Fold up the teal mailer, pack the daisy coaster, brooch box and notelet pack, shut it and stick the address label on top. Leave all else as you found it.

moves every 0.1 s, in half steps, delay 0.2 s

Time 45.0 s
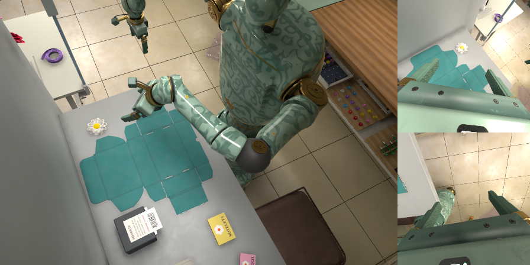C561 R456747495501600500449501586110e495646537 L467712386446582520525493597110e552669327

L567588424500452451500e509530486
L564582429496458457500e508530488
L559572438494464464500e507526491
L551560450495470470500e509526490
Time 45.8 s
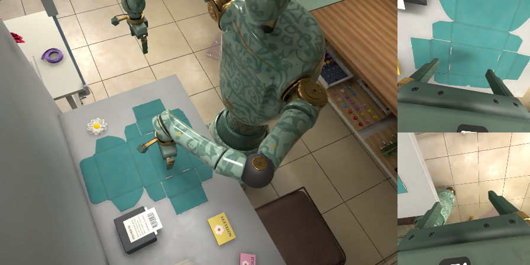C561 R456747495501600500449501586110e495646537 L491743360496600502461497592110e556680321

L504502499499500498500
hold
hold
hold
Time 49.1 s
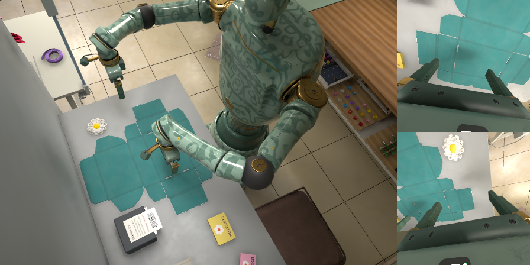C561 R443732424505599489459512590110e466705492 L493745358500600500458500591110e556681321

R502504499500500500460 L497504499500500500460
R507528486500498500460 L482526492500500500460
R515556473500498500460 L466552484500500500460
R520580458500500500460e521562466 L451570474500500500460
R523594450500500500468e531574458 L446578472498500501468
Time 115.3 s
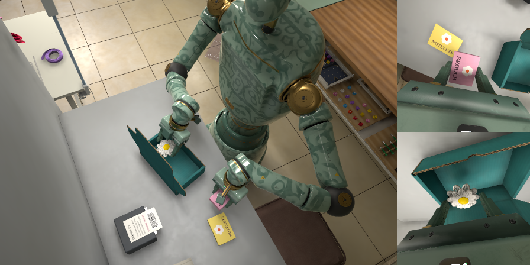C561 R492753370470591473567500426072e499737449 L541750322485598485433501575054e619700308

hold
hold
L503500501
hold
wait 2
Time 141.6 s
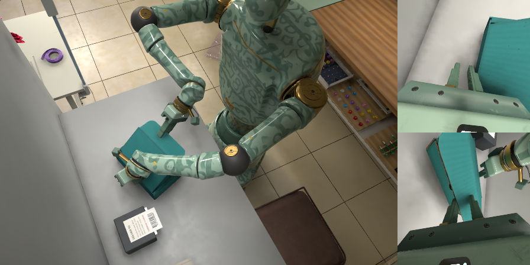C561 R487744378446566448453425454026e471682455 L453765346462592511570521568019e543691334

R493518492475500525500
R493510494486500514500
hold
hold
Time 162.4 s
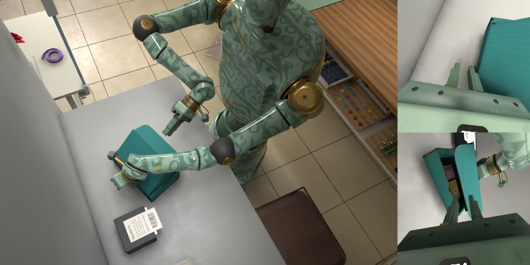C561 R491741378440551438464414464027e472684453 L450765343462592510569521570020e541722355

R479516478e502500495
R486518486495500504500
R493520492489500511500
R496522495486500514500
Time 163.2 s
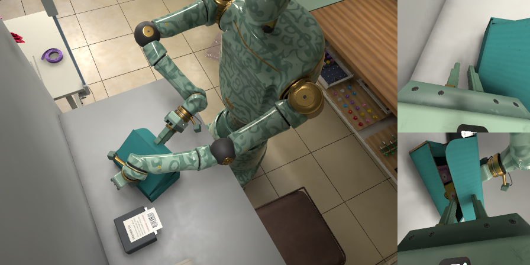C561 R484749372436539434473408472037e473692451 L450765342462592510569521570020e541723355

R493508494526500474500e499448496
R494504496532500468500
R497504497532500468500
R500510500525500475500
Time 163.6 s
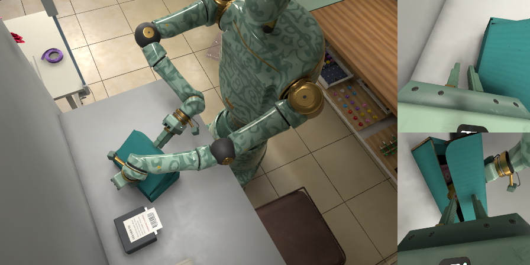C561 R483751370441553439463415462037e473685451 L450765342462592510569521570019e541722355

R503518503515500483500
R507524506
R507526508
R507530508
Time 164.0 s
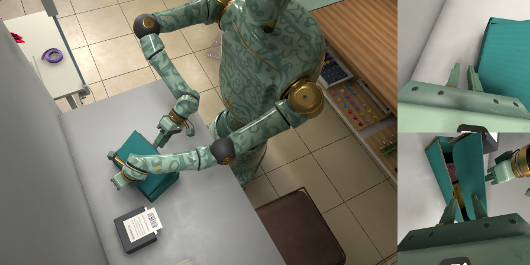C561 R484754371451570448451428450036e473682451 L450765342462592509569521570019e541722355

R507530506502500499500
R504526505
R504520505
R503512503
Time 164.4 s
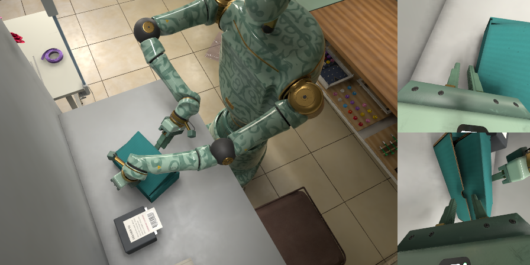C561 R485760373451570449451429449036e473687451 L450765342462592509569521570019e541722355

hold
hold
hold
R507484508e500482500
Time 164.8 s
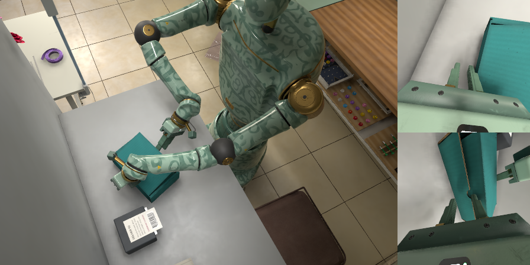C561 R486762373451570449451429449036e473688451 L450765342462592510569521570019e541722355

R512464515
R504448511
R490436502 L502492499
R473418491 L504460483
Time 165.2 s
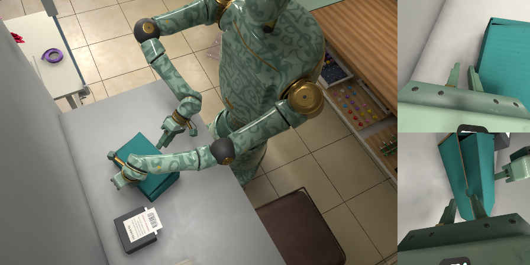C561 R487758375451571449451429449037e472682452 L450765342462592510569521570020e541722355

R461410479 L509428462497502503500
R444444457 L507418435484508519500
R438492441 L503428415469512536500
R456542455 L521448412459514544500
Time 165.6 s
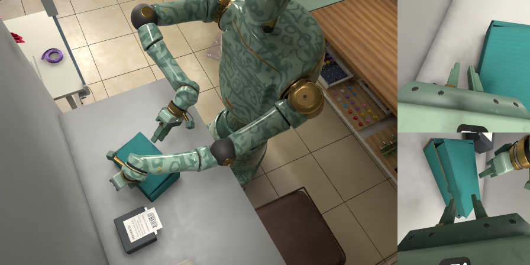C561 R480741372451571449451429449037e471672456 L451755337459591508569525568020e543721351

R484572482e503548481 L550466426458514547500
R500572500 L594484461467510537500
R503556503 L626498491477504529500
R501532502 L630514496481502527500e657582500
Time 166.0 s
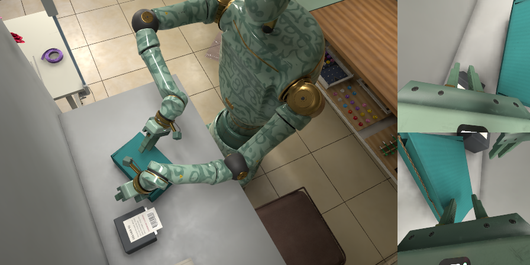C561 R472751364451571449451429449036e472681452 L459745320433573490560563550020e563737342

R501512502 L615526491478506530500e659566515
L579532482472516539500e643548525
L546536475467522547500
L529532471466520546500
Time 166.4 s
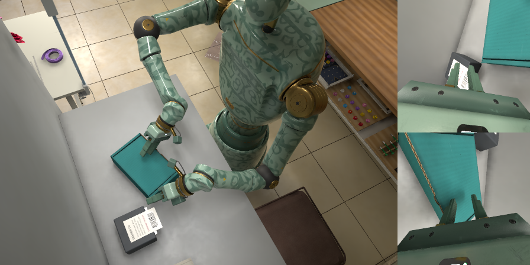C561 R473755364451570449451429449035e472684452 L485748317418554482545582535020e596752344

L522526474472516537500
L515522479479512530500
L510520483482512526500
L514518481485510521500
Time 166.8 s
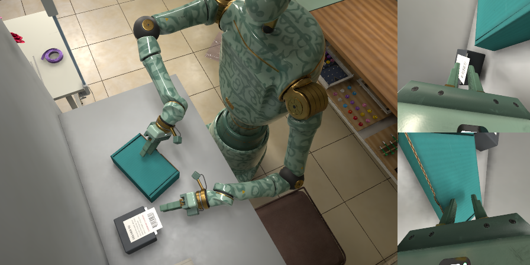C561 R473756364451570449451429449036e472684452 L490754312404522485521597511020e613749339

L516512481490502513500
L509504490
hold
hold
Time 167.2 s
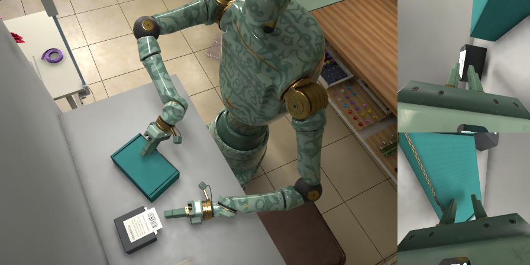C561 R473756364451570449451429449035e472684452 L493757308401509488509600501020e617737327

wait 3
L498498501
hold
hold
R501502502 L496500501500500500509
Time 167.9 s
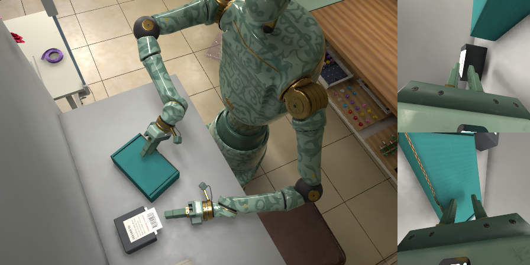C561 R473756364451570449451429449036e472684452 L493757308401509488509600501020e617738327

R501482502 L478502500
R501462502 L462504498
R501466502 L458502497
L467502498
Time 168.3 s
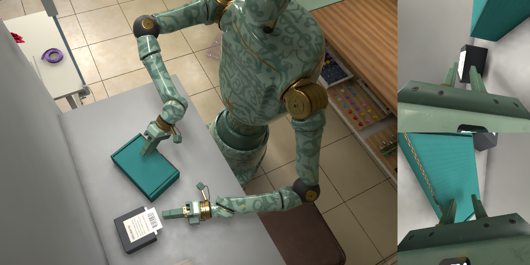C561 R473752364451571449451429449037e472681452 L488758308401508488508600501029e613738327

R502498499 L482502498
L495500498
L500498500
hold
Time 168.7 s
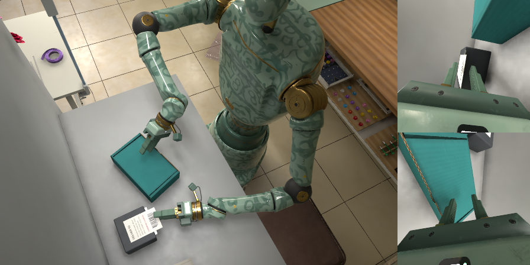C561 R473750364451571449451429449037e472680452 L483758308401509488509600501029e608738327

R498498501499504496464 L501498502500500500471
R490498502496522478500
R480496504493540460500
R475494503490546452500
R477494503488544453500e494498513
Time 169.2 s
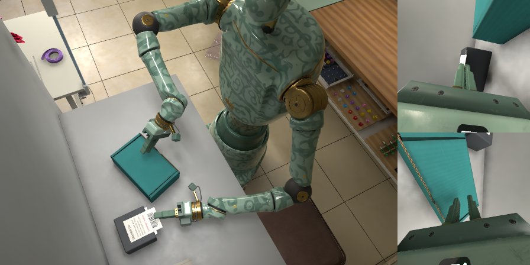C561 R471750365453575453438434457000e472681453 L483757308401508488508600501000e608739327

R486494503493528471500
R496496501498510490500 L500504500
Le499510509
hold
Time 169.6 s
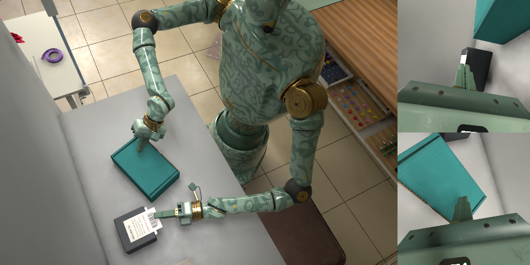C561 R467749365463584459414453480000e471680455 L483757308401508488508600501000e608738327

hold
hold
hold
hold
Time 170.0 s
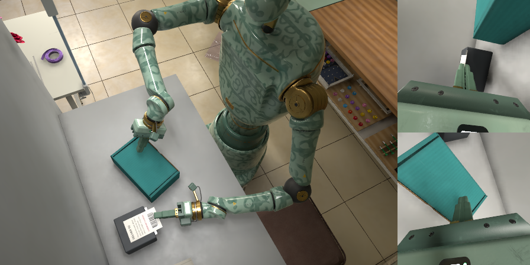C561 R467749365463584459414453480000e471680455 L483757308401507488507600501000e608739327

hold
R494498500498510490500 L500496500
R484496502493528471500 L500478500e506496498
R478496504490544454500 L497456497e504486488
R474494506489550451500 L489442494e496472474
R474494504489548451500 L482434498500496500500e489470472
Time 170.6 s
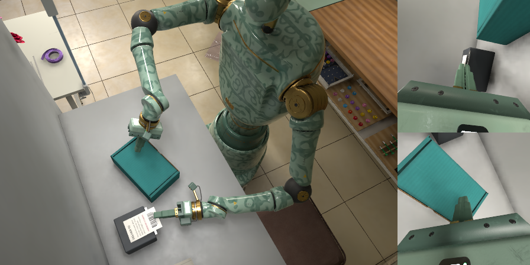C561 R464748365473588462405470499000e470681456 L483753308401508489508600501000e608738327

R475494503488548449500 L479426517500494500500e485482484
R476494505488548449500 L479436549500492500500
R476494505489548451500 L481462594500488500500
R475494503489548451500 L485484620500484500500
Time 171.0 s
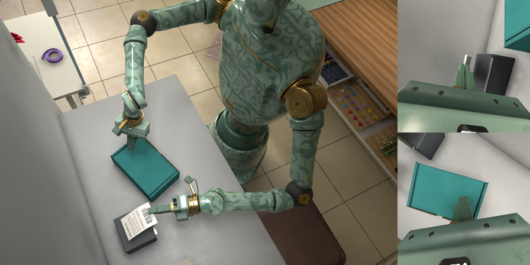C561 R459747366494592461407509536000e469685459 L478739312402509485509600501000e605735324

R475494503489548451500 L487492625501482502500
R480494504492538462500 L487502625499482503500
R491498504495520483500 L488518623499480503500
R498498501 L491530618500482500500
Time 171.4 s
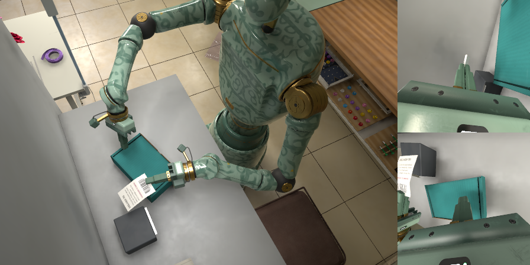C561 R454746367511588454433541562000e468689461 L475737338404509472509600502000e597754347

R500498500500500500500 L491534609500484500500
R502498499 L492530594501486502500
L492524576501488502500
L495516553500492500500
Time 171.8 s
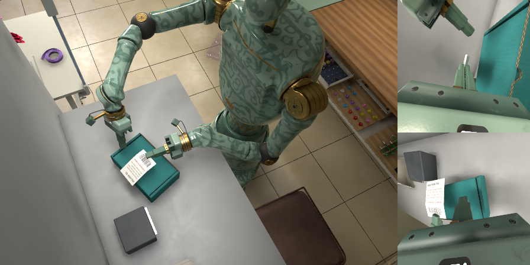C561 R453746367511587453435543563000e468689461 L473744361409509460508600504000e592762377

L500508526
hold
hold
L500498500
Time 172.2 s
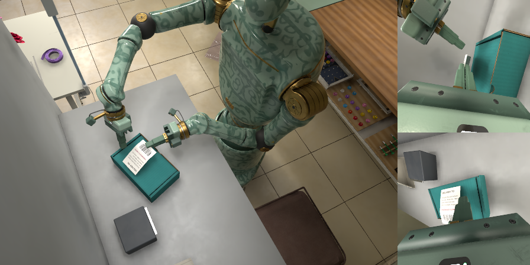C561 R453746367511588453435542563000e468689461 L473746368410509457508600504000e591762386

R509504490 L500506500
R525512466 L504526500
R539524446 L506540500
R545536439 L509540501
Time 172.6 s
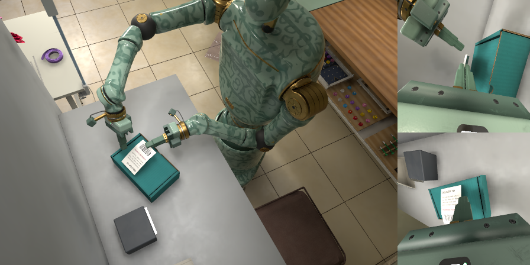C561 R456747363511587453435542563000e469690458 L473749369410509457508600504000e592762386

R537544451 L507528502
R518548476 L505514502
R506538493
R500520500
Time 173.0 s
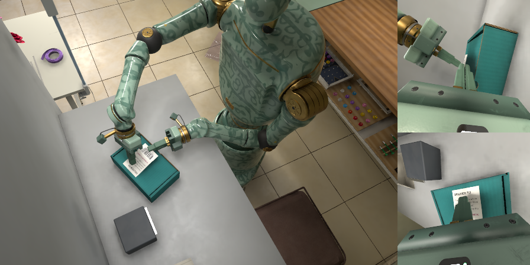C561 R463756353511588453435542563000e475696448 L474755369410509457508600504000e595762387

hold
hold
L501500502500500500512
hold
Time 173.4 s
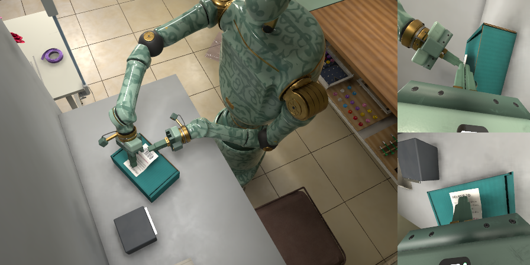C561 R463758353511587453435542563000e475697448 L474755369410509457508600504000e595762387

L500498500
R502506499
hold
hold
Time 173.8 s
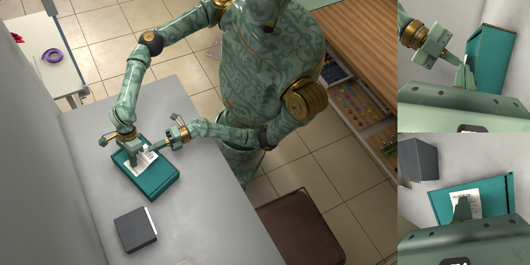C561 R463758353511587453435542563000e475697448 L474755369410509457508600504000e595762387

L500502500
hold
L500500500
L500494500
L508492503
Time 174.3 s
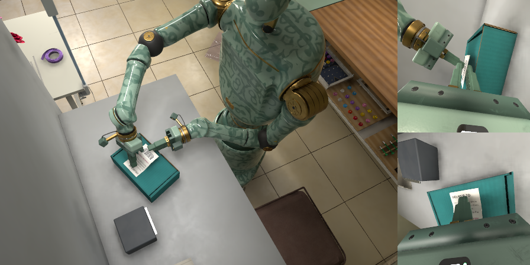C561 R463758353511587453435542563000e475697448 L474755369410509457508600504012e595762387

L527492513
L542494520
L550494523
R503498503e497490503 L555488525
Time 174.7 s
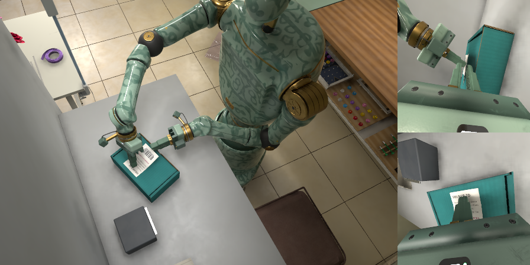C561 R463758353511587453435542563000e475697448 L479753371410509457508600504012e600763389

R507482506 L560474528
R517476517 L551470525
R536488535 L527482515
R537508539 L506494504
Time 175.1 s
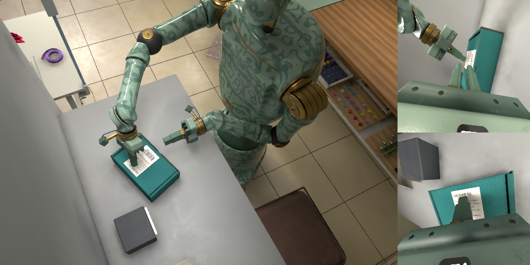C561 R465755355511588453435542563000e473694451 L491749377410509457508600504012e611762393

R521522522
R507522506
hold
hold
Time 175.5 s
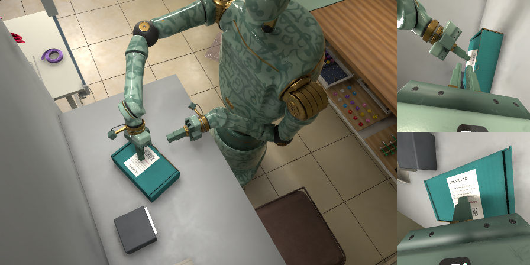C561 R469758360511587453435542563000e471694456 L492748377410509457508600504012e611762393

hold
R503498503
R507482508
R520476518
R536488535
